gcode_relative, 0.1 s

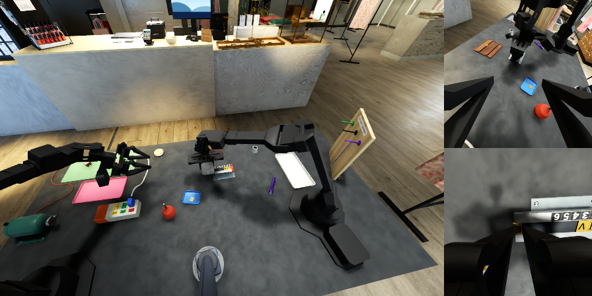R 352 -74 47, -5 0 -100, -9 -100 1, 11. L 344 148 197, 0 -84 -54, -96 -16 24, 66. Camera -83 -22 668, 65 -19 -73, -27 -96 0

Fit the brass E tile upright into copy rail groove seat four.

T1 G91 G1 X-0.2 Y-1.9 Z0.1 A0.1 B-0.1 C0.2 S8.3
